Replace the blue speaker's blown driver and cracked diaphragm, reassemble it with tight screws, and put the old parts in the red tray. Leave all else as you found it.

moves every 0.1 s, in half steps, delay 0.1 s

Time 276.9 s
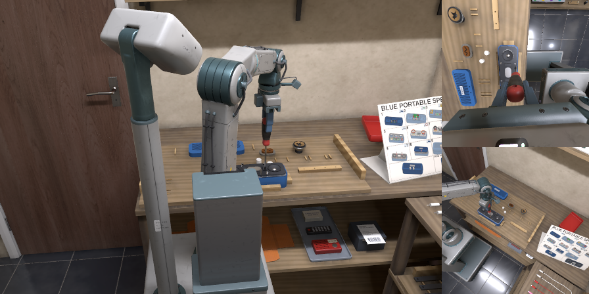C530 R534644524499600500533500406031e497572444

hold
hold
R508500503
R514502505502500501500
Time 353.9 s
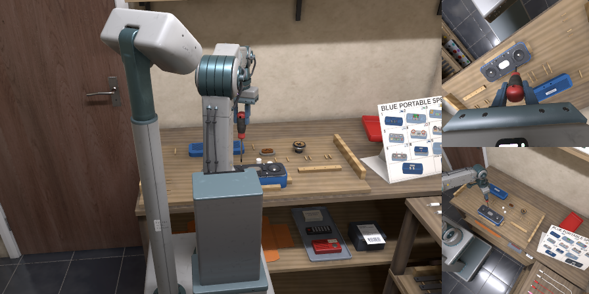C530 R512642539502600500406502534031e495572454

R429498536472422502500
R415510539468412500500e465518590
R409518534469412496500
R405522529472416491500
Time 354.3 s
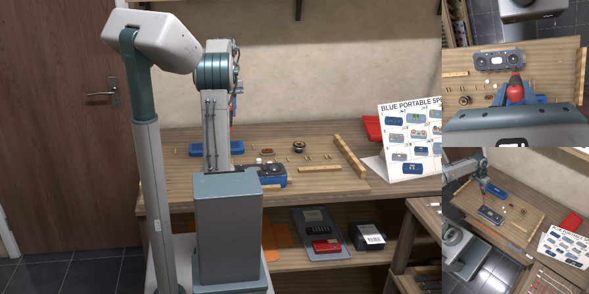C530 R496642546507598480403502475031e488576472

R408524521476422489500
R407528516479424485500
R408534510481426482500
R411538502485428480500
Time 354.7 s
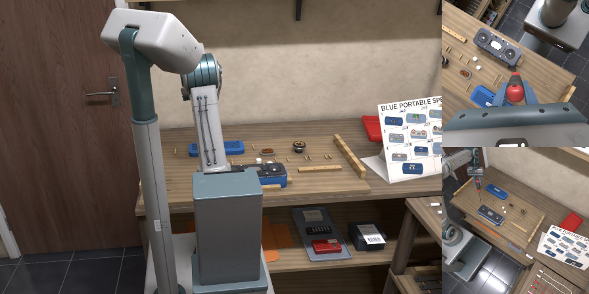C530 R476648551532591474435501424031e478580482

R413542496489430478500
R418546492492436480500
R431556499495458487500
R449564504499482494500
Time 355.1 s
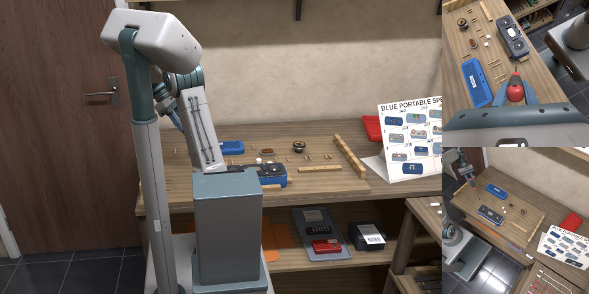C530 R459656550554583486475500403031e470583484

R472560505
R489550502
R486544503
R472542505
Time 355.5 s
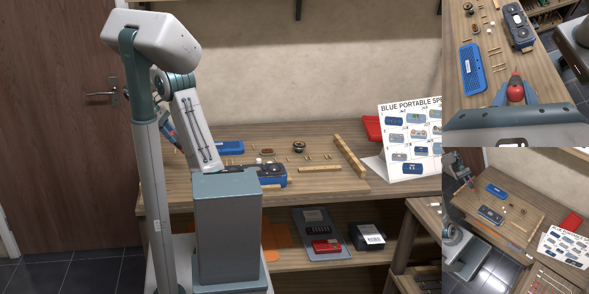C530 R452668551557582490483500402031e464587488

R459544506
R454556507
R458562508
R462564506
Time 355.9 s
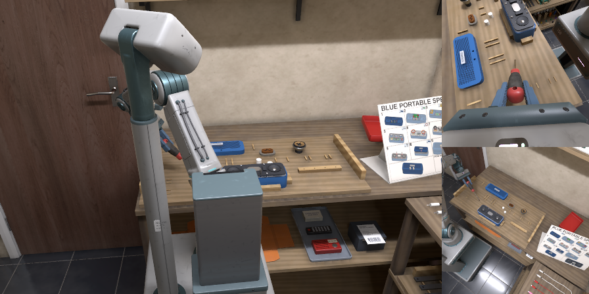C530 R443680552558581490482500402032e456595495

R468566505
R473566504
R479560502
R486552503
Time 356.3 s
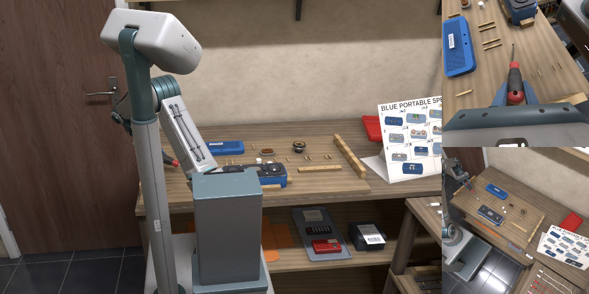C530 R436693553558581490483500402032e450602500

R492544502
R494534501
R497520501
hold
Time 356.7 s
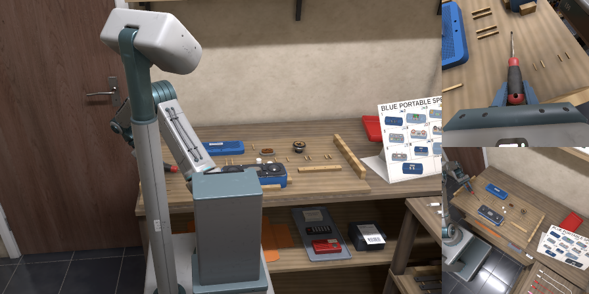C530 R435701553558581490483500402031e448605502

hold
R500502500
R500502500499500504521
hold
hold
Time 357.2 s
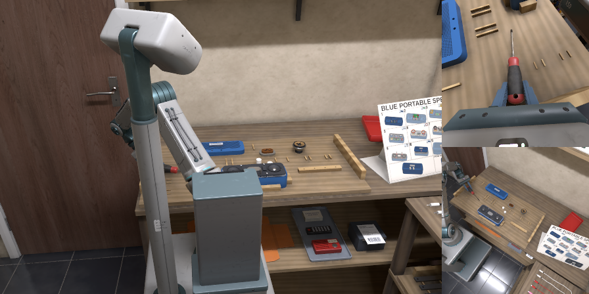C530 R434702553558581490483500401052e448605503

hold
hold
hold
R500468500
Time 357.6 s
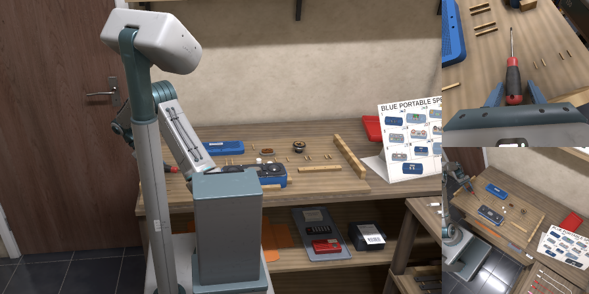C530 R434702553557582490483500402052e449605502

R502440501
R514440507502498504500
R530458520502496508508
R553474539501494516500
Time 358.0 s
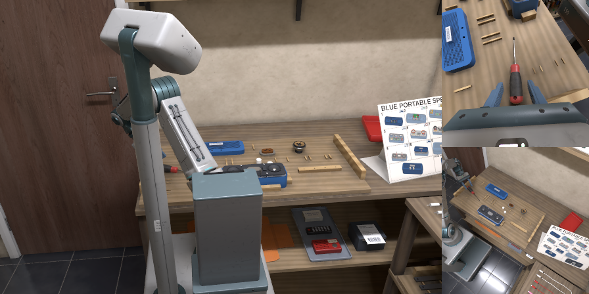C530 R437691555554584492484500401052e454599499

R572484554503490524526
R582492561504488527500
R583498562504488527517
R582504564502490526500
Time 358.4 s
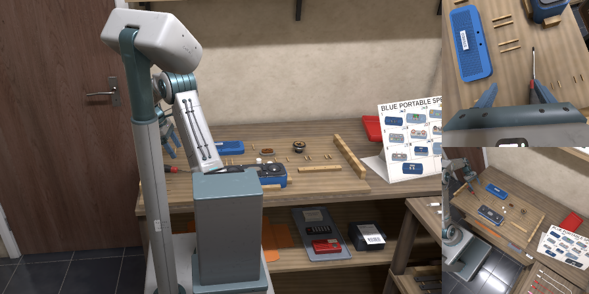C530 R452689566540591496491500400092e464594500

R582504564501490527515
R583506562502488528500
R582506561502488528500
R582506561501488527500
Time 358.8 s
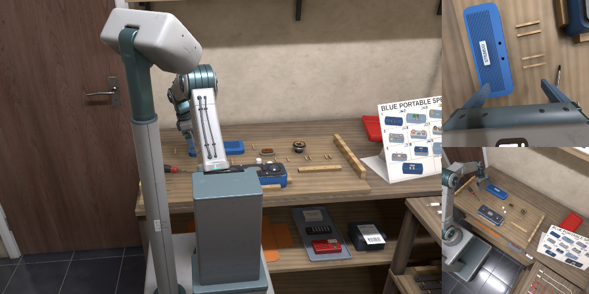C530 R472690581518598500500500400110e483593505

R580508560499488526500
R571508551500490522500
R555506540499492519500
R529504522
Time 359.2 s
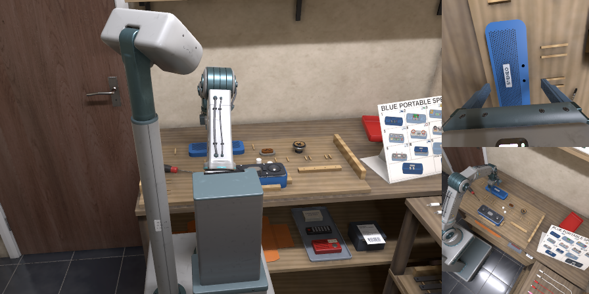C530 R487691592502600500508499400110e496598512

R510502507
R498500499502500501500
hold
hold
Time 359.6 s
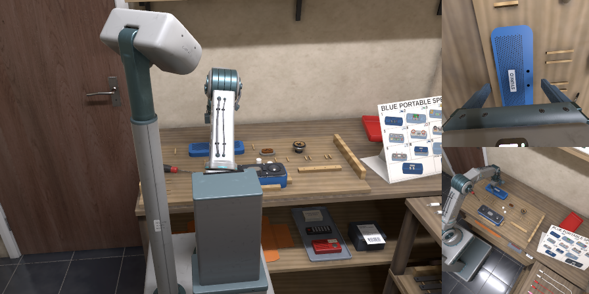C530 R488692593500600500508500400110e497599512

R498520499
R498538499
R500542500
R500534500
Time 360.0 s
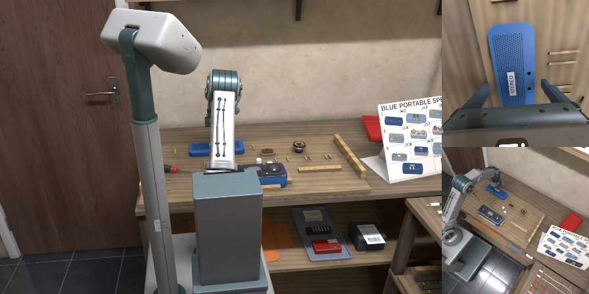C530 R488698593500600500509500400110e497601514

R500528500
R500526500
R500516500
hold
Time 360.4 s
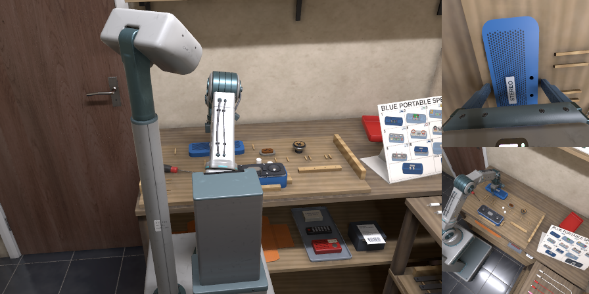C530 R488703593500600500509500400110e497602515

hold
R500500500500500500460
R500500500500500500460
R500500500500500500460
R501500498500500500490
